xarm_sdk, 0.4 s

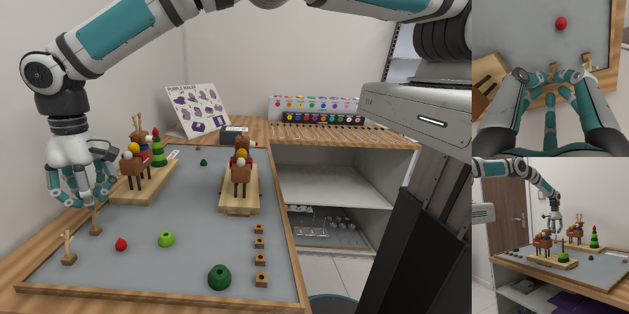R 777 81 975, -1 0 -100, 95 31 -1, 27, tips 0 -22 147, 21 -7 146, 13 18 146, -12 17 146, -21 -7 146. Base. Camera 441 468 1249, 4 -92 -39, -100 -6 3
arm.set_servo_cartesian([776.6, 81.3, 975.2, -179.6, -0.3, 107.8])
arm.set_gripper_position(147)
arm.move_thumb(0.0, -21.7, 146.8)
arm.move_index(20.9, -7.0, 146.3)
arm.move_middle(12.8, 18.0, 146.3)
arm.move_ring(-12.4, 17.3, 146.3)
arm.move_little(-21.0, -6.8, 146.4)
base.move(0.0, 0.0, 0.0)

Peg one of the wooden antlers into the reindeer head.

arm.set_servo_cartesian([777.1, 81.2, 971.1, -180.0, -0.2, 107.7])
arm.set_gripper_position(148)
arm.move_thumb(0.0, -21.9, 146.9)
arm.move_index(21.2, -7.2, 146.5)
arm.move_middle(12.9, 18.3, 146.5)
arm.move_ring(-12.5, 17.7, 146.5)
arm.move_little(-21.3, -6.9, 146.5)
base.move(0.0, -0.1, 0.0)
